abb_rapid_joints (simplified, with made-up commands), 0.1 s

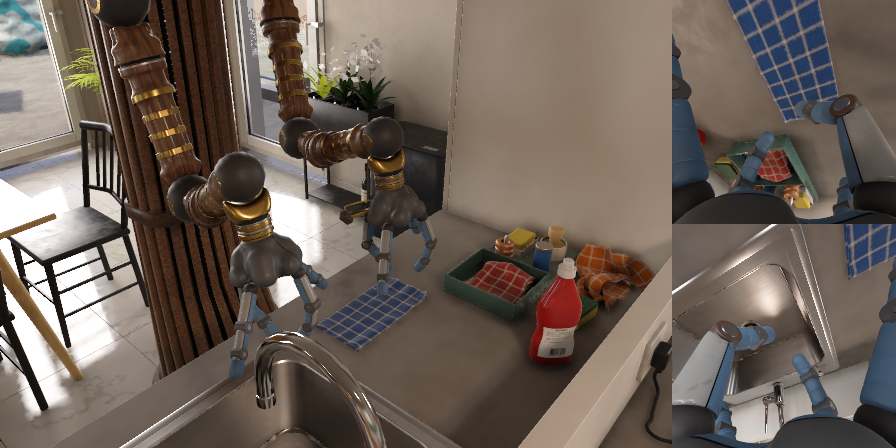R joints 3 17 19 108 0 -107 -34, 666 -422 1044, 29 -2 -96, 94 21 28, 41, tips 0 -30 179, 146 0 158, 0 30 179, -146 0 158. L joints -41 28 16 87 -12 -102 39, 692 -78 1010, 20 -1 -98, -94 -29 -19, 48, tips 0 34 179, 146 0 158, 0 -34 179, -146 0 158. Torso joints 562. Base. Camera 1223 -991 1686, -54 69 -48, 80 60 -3
T_ROB_R: MoveAbsJ [2.8,16.7,19.5,108.0,-0.2,-107.4,-34.3], v10, fine, tool0;
T_ROB_R: g_MoveTo 40.5;
T_ROB_R: Set_thumb [0.0,-30.1,179.3];
T_ROB_R: Set_index [145.5,0.0,157.8];
T_ROB_R: Set_middle [0.3,30.1,179.0];
T_ROB_R: Set_ring [-145.9,0.0,157.7];
T_ROB_L: MoveAbsJ [-41.1,27.9,16.4,86.7,-12.3,-102.4,38.8], v10, fine, tool0;
T_ROB_L: g_MoveTo 48.0;
T_ROB_L: Set_thumb [0.0,33.9,179.3];
T_ROB_L: Set_index [145.9,-0.3,157.7];
T_ROB_L: Set_middle [0.2,-33.7,178.8];
T_ROB_L: Set_ring [-145.7,0.0,157.7];
Set_torso [562.1];
Set_base [0.0,0.0,0.0];

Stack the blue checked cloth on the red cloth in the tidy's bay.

T_ROB_R: MoveAbsJ [4.0,16.1,18.1,109.2,-0.1,-108.9,-41.8], v60, fine, tool0;
T_ROB_R: g_MoveTo 40.9;
T_ROB_R: Set_thumb [0.0,-30.7,179.1];
T_ROB_R: Set_index [146.3,0.0,157.1];
T_ROB_R: Set_middle [-0.5,30.6,178.9];
T_ROB_R: Set_ring [-145.6,0.0,157.0];
T_ROB_L: MoveAbsJ [-42.4,29.0,18.0,85.5,-12.6,-104.1,45.8], v80, fine, tool0;
T_ROB_L: g_MoveTo 47.8;
T_ROB_L: Set_index [146.4,-0.3,157.7];
T_ROB_L: Set_middle [0.2,-33.3,178.7];
T_ROB_L: Set_ring [-145.6,0.0,158.1];
Set_base [0.1,0.0,0.0];
